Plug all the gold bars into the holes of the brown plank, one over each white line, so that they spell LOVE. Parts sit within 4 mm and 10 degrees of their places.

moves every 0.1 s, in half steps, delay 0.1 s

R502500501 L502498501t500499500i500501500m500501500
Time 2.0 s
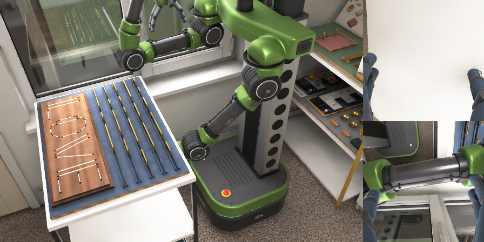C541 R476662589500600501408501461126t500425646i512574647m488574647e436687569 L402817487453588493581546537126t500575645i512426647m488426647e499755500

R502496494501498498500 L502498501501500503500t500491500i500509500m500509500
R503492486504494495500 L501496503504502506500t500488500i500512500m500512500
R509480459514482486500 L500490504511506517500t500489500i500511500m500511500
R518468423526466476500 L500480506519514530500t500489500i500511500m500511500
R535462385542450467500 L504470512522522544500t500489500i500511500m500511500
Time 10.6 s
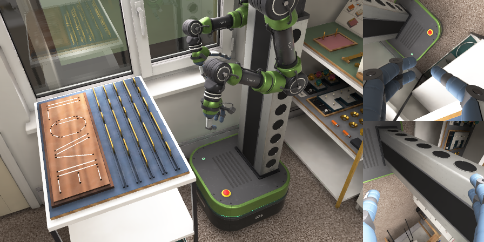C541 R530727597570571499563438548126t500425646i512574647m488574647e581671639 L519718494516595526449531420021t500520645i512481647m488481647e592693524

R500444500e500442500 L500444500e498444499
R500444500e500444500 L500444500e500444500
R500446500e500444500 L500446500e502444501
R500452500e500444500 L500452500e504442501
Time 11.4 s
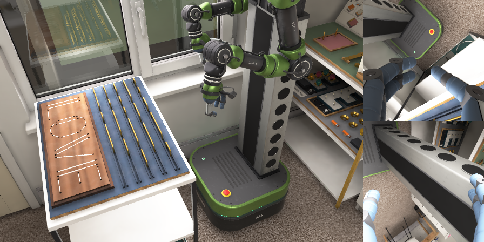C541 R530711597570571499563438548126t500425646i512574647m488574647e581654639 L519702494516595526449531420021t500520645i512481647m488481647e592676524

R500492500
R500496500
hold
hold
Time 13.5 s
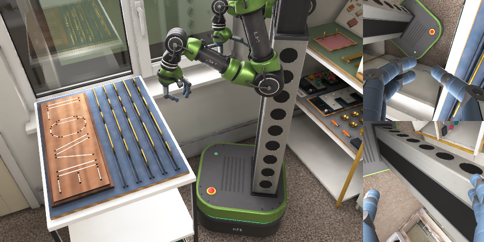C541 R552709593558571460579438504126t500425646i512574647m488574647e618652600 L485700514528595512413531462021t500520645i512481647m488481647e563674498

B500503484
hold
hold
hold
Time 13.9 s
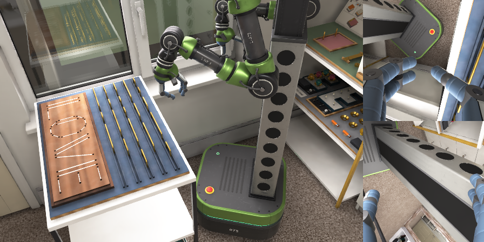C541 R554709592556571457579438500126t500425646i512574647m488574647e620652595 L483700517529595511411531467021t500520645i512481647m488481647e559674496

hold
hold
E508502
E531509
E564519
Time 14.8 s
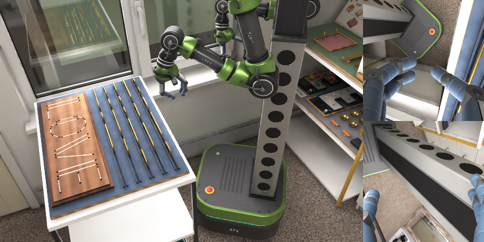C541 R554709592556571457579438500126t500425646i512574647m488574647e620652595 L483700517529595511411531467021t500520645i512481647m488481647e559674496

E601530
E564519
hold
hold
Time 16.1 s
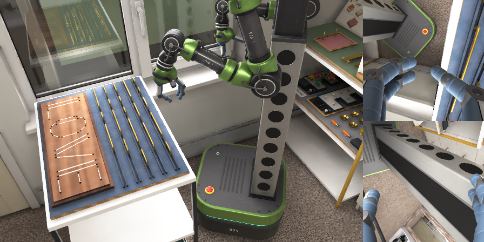C541 R554709592556571457579438500126t500425646i512574647m488574647e620652595 L478704515520598507408521466021t500520645i512481647m488481647e561673495

L398562452475500567500
L420554463480502556500
L445540475486502538500
L471526489494502522500
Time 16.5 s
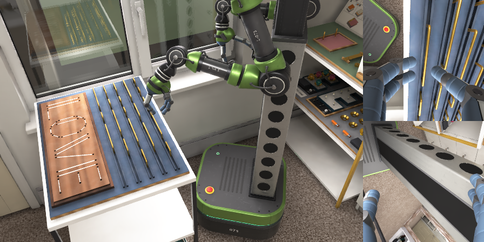C541 R554709592556571457579438500126t500425646i512574647m488574647e620652595 L463713508487599495407486466021t500520645i512481647m488481647e568670493

L486512496
hold
L498500499499500502500
hold
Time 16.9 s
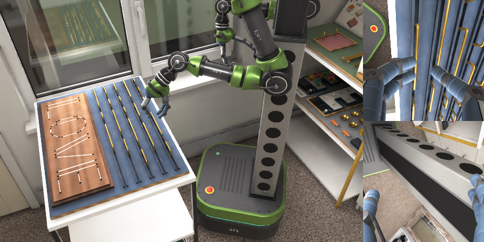C541 R554709592556571457579438500126t500425646i512574647m488574647e620652595 L460715507481598493408480466021t500520645i512481647m488481647e570669493

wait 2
L500508500
L502518501
L503530502500498500500
L505538503
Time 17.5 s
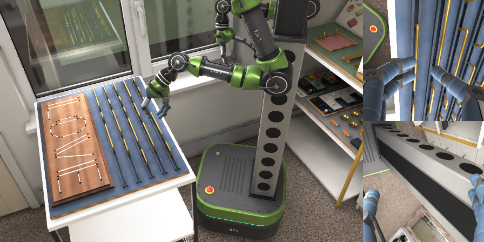C541 R554709592556571457579438500126t500425646i512574647m488574647e620652595 L460716506481598493408479466021t500520645i512481647m488481647e570669492

L503536502
L503532502
L502520501
hold
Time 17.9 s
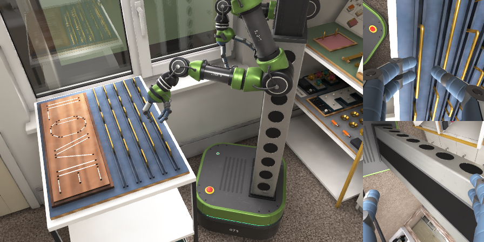C541 R554709592556571457579438500126t500425646i512574647m488574647e620652595 L461722507481598493408479466021t500520645i512481647m488481647e570669492

hold
hold
hold
L499512502t500496500i500505500m500505500
L498522503
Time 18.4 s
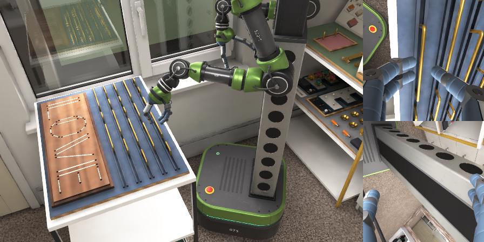C541 R554709592556571457579438500126t500425646i512574647m488574647e620652595 L461723507481598493408479466021t500520645i512481647m488481647e570669491

L498528503t500496500i500505500m500505500
L498522503499500502500t500496500i500506500m500506500
L499514502t500496500i500505500m500505500
Lt500496500i500505500m500505500
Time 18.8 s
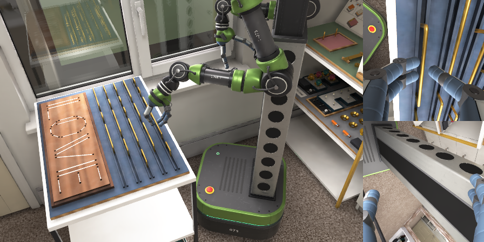C541 R554709592556571457579438500126t500425646i512574647m488574647e620652595 L461727507480598493408479466012t500515645i512487647m488487647e569669491

Lt500496501i500506500m500506500
Lt500496501i500506500m500506500
Lt500499499i500502499m500502499
L499498502t500495497i500503498m500503498
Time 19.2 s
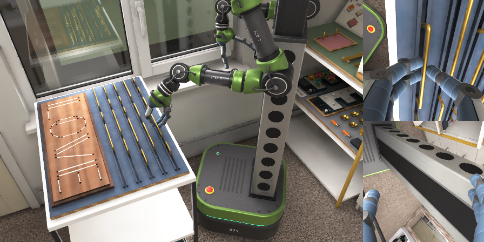C541 R554709592556571457579438500126t500425646i512574647m488574647e620652595 L461728507480598492409479466003t500512646i512492647m488492647e569669491

L499488502t500490494i500506496m500506496
L499472502t500489495i500507496m500507496
L498452499i500508497m500508497
L495438497500496500500i500508497m500508497
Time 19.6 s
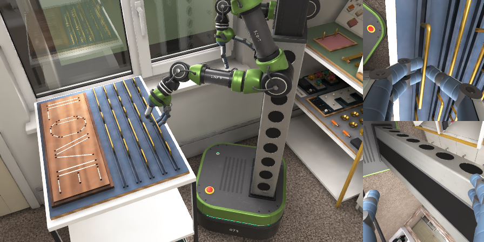C541 R554709592556571457579438500126t500425646i512574647m488574647e620652595 L461726508480598493409478466001t500510644i512492646m488492646e569669491

L479438485500486500500
L458446469500472500500
L421466442500448500500
L385482416500424500500
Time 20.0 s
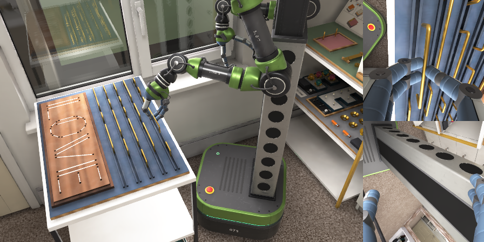C541 R554709592556571457579438500126t500425646i512574647m488574647e620652595 L458717506480598491411478460001t500510644i512492646m488492646e567670493

L356494395500406500500
L340498383500394500500
L332498376498390499500
L330496372498388499500
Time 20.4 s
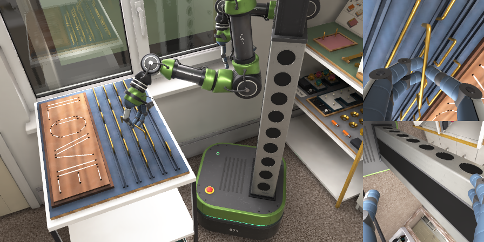C541 R554709592556571457579438500126t500425646i512574647m488574647e620652595 L438715491486598484438479425001t500510644i512492646m488492646e541679503

L331494373498390499500
L337494376497392501500
L354494387497402501500
L375492402497414501500
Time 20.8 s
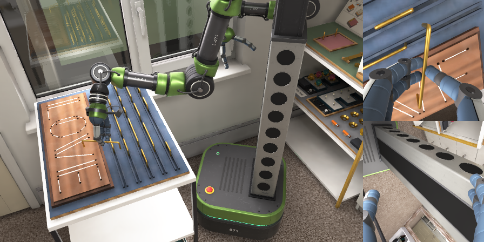C541 R554709592556571457579438500126t500425646i512574647m488574647e620652595 L411715470499598480492480402001t500510644i512492646m488492646e499676503

L412492430499438502500
L447492456499462502500
L478496479499480502500
hold
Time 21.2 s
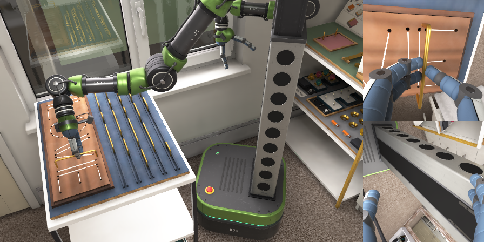C541 R554709592556571457579438500126t500425646i512574647m488574647e620652595 L394715457507598480531479407001t500510644i512492646m488492646e471661497

hold
L500498500
hold
hold
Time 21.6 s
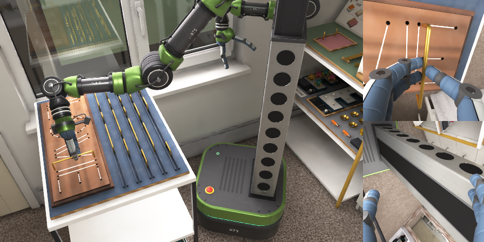C541 R554709592556571457579438500126t500425646i512574647m488574647e620652595 L393715456507598480535479409001t500510644i512492646m488492646e468659496

L502510501
L504524500501502503500
L504536500
L503538499
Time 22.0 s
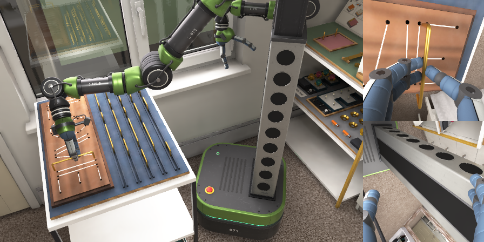C541 R554709592556571457579438500126t500425646i512574647m488574647e620652595 L393716456507598480535479409001t500510644i512492646m488492646e468659496

L502532501
L502526501
L502520501499500502500
L502516501
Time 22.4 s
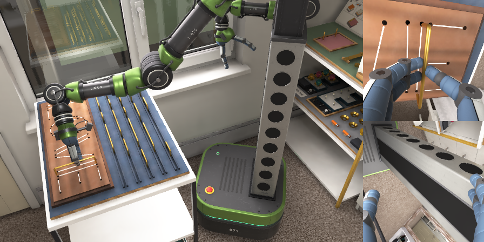C541 R554709592556571457579438500126t500425646i512574647m488574647e620652595 L393722456506598480534480408001t500510644i512492646m488492646e468658496

L502510501
hold
L502502501
hold
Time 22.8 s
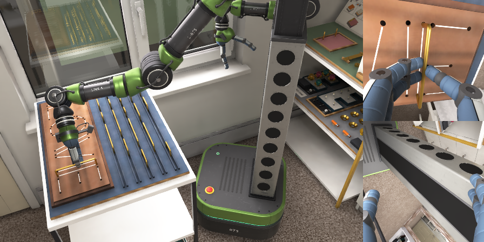C541 R554709592556571457579438500126t500425646i512574647m488574647e620652595 L393724456505598480535479408001t500510644i512492646m488492646e468658496

hold
hold
Lt500496498i500504498m500504498
L500498500t500499500i500501500m500501500
Lt500502500i500498500m500498500
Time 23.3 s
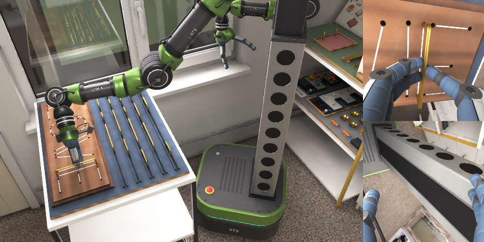C541 R554709592556571457579438500126t500425646i512574647m488574647e620652595 L393725456505598480535479408002t500511645i512492646m488492646e468658496

L500496500t500503500i500497500m500497500
L501486503i500497500m500497500
L501476506
L501478506i500496500m500497500
L502484504i500497500m500497500
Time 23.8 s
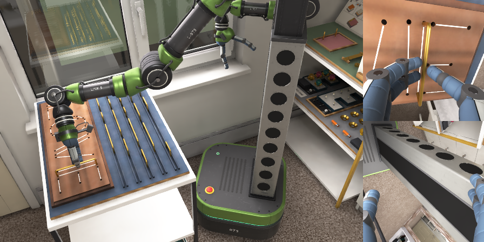C541 R554709592556571457579438500126t500425646i512574647m488574647e620652595 L393723456505598480535479408008t500514645i512489647m488489647e468658496

Lt500501501
hold
hold
hold
hold
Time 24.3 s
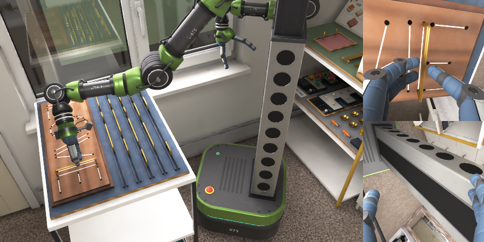C541 R554709592556571457579438500126t500425646i512574647m488574647e620652595 L393722457505598480534479408012t500515646i512486647m488486647e468659496

hold
L504496500
hold
hold
L502498501
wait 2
L504496498512500503500t500496500i500504500m500505500
L503496495523500505500t500495500i500505500
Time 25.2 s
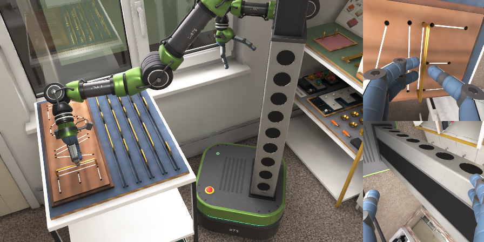C541 R554709592556571457579438500126t500425646i512574647m488574647e620652595 L393721457505598480535479408012t500515646i512486647m488486647e469659496

L504498493523500505500t500495500i500505500m500505500
L504502498t500495500i500505500m500506500
L503510499506500501500t500495500i500505500m500506500
L502516501t500497499i500502499m500503499
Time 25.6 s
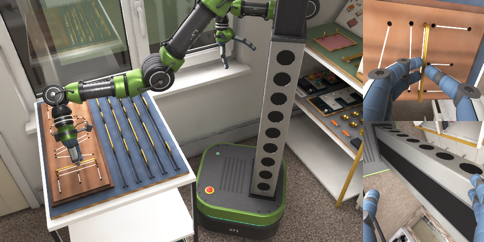C541 R554709592556571457579438500126t500425646i512574647m488574647e620652595 L393721456503599490535490407001t500510646i512491647m488491647e470659494

L503524502t500489495i500509496m500509496
L505528503i500508497
L506524501t500495498i500504499m500504499
Lt500497499m500503499
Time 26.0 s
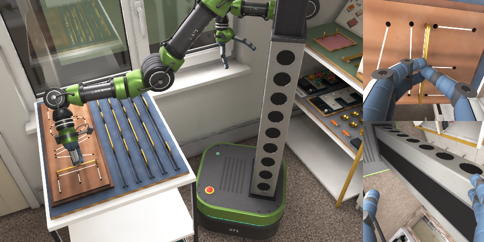C541 R554709592556571457579438500126t500425646i512574647m488574647e620652595 L393724456503600491535491407000t500505644i512496645m488496646e469659494

hold
hold
L504506500m500502499
L504494500t500501500i500498500m500498500
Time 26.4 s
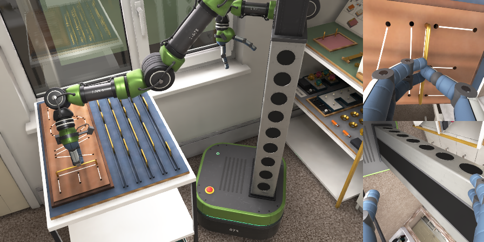C541 R554709592556571457579438500126t500425646i512574647m488574647e620652595 L393724456503600491535491407000t500504644i512496645m488496645e469659494

L504484500t500509501i500490501m500491501
L507474504503502499500t500515501i500486501m500486501
L516464512503512502500i500487501m500487501
L533464527508528502500t500509501
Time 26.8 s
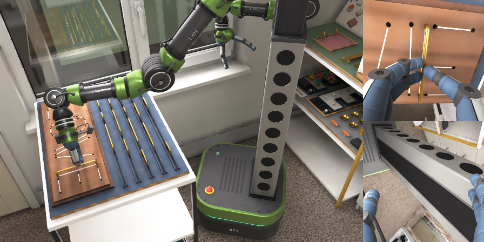C541 R554709592556571457579438500126t500425646i512574647m488574647e620652595 L393723456503600492535491407005t500511645i512489646m488490646e470660494

L557474549512552503500
L578486569518576502500
L596494585523594500500
L604496594527604498500
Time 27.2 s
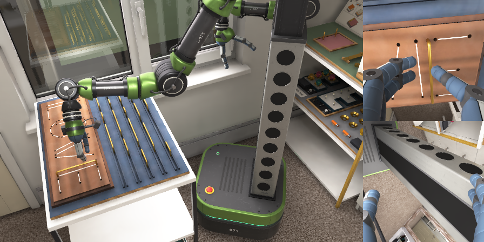C541 R554709592556571457579438500126t500425646i512574647m488574647e620652595 L400719463501600497512497401022t500520645i512481647m488481647e483668497

L608496599528610493500
L610498600527612491500
L609502602524612484500
L605510600522608483500
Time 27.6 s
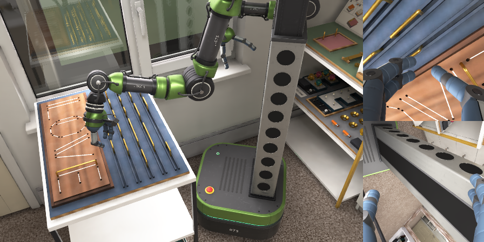C541 R554709592556571457579438500126t500425646i512574647m488574647e620652595 L415718476505599509462510408022t500520646i512481647m488481647e505677501

L593516590519598481500
L581522575513584482500
L556522553508560486500
L536518534505538491500
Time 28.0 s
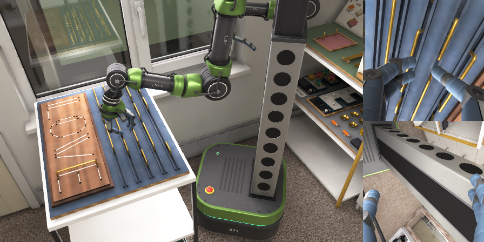C541 R554709592556571457579438500126t500425646i512574647m488574647e620652595 L433720494523597513417526451022t500520646i512481647m488481647e519680504

L517512518
L507506507
hold
L502500501501500498500
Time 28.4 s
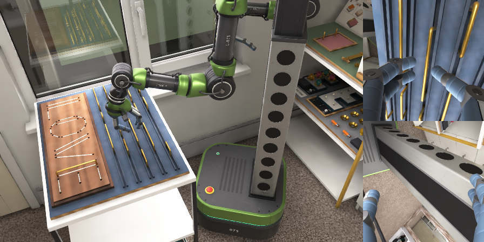C541 R554709592556571457579438500126t500425646i512574647m488574647e620652595 L438723498528595510411530466022t500520646i512481647m488481647e522680504

hold
hold
L501500498
L500506500t500495500i500505500m500505500
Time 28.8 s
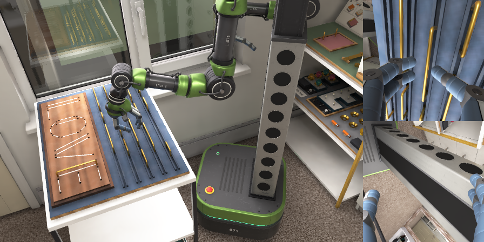C541 R554709592556571457579438500126t500425646i512574647m488574647e620652595 L438723498529595511411531467022t500520646i512481647m488481647e522680504

L501518503
L500524504t500495500i500505500m500505500
L501524506t500495500i500505500m500505500
L500518504t500495500i500505500m500505500
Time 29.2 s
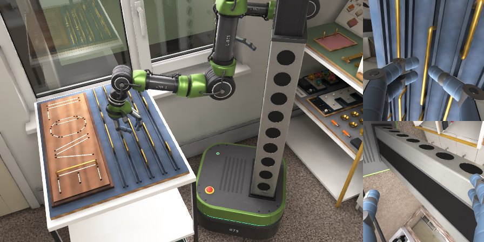C541 R554709592556571457579438500126t500425646i512574647m488574647e620652595 L438726498529595511411531467012t500515646i512486647m488486647e522680504

Lt500495500i500505500m500505500
Lt500495500i500505500m500505500
Lt500495500i500505500m500505500
Lt500498499i500502499m500502499
Lt500494497i500505498m500505498
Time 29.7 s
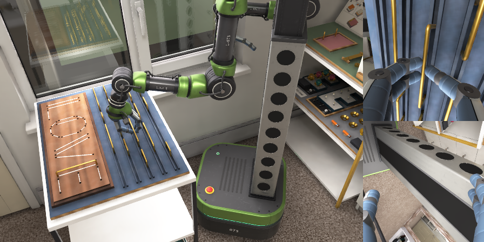C541 R554709592556571457579438500126t500425646i512574647m488574647e620652595 L438727499529595511411531467003t500510646i512490648m488490648e523680504

L500494500t500490495i500508496m500508496
L500480500t500489495
L500462500t500489495i500509496m500509496
L500444500
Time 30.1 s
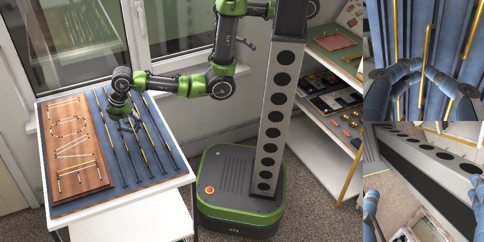C541 R554709592556571457579438500126t500425646i512574647m488574647e620652595 L438726499529595511411531467001t500509645i512491647m488491647e523680504

L491436495500492500500
L474440484500480500500
L444456468500460500500
L411476450500436500500
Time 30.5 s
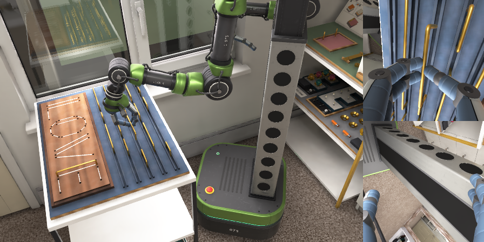C541 R554709592556571457579438500126t500425646i512574647m488574647e620652595 L436716497528595513413531461001t500509645i512491647m488491647e520680504

L381490434500414500500
L361496424500400500500
L351498418500392500500
L349496414499390502500
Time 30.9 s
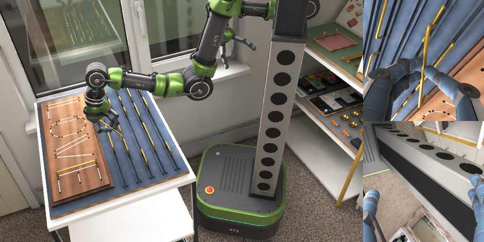C541 R554709592556571457579438500126t500425646i512574647m488574647e620652595 L420715489521595523435531431001t500509645i512491647m488491647e502676501

L359496420497394501500
L375496428497406501500
L404496446497426501500
L438496464499452502500
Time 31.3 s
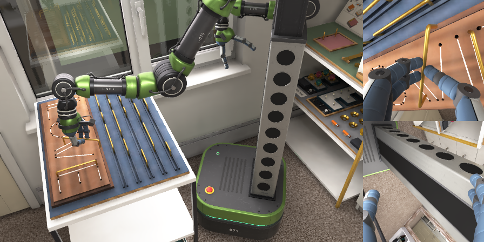C541 R554709592556571457579438500126t500425646i512574647m488574647e620652595 L393715475504595531490532406001t500509645i512491647m488491647e479666494

L467496482499474502500
L488496493499488502500
hold
L502498501
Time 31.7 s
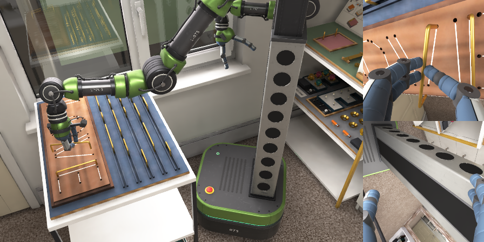C541 R554709592556571457579438500126t500425646i512574647m488574647e620652595 L387715472499595531505531405001t500509645i512491647m488491647e471660491

hold
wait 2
L502510501508500502500
L502524501515500502500
L503536499517500503500
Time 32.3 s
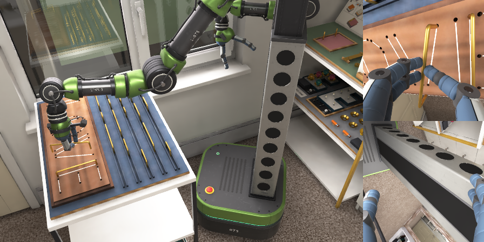C541 R554709592556571457579438500126t500425646i512574647m488574647e620652595 L387715472498595531505531405001t500509645i512491647m488491647e471660491

L503538499514500504500
L504532500
L503526502
L503520502
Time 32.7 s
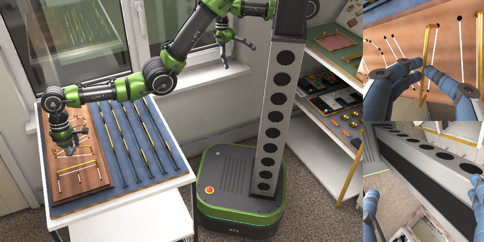C541 R554709592556571457579438500126t500425646i512574647m488574647e620652595 L387720472497592539505539408001t500509645i512491647m488491647e471660489

L502516501
L502510501
L502506501500500500500
L502502501
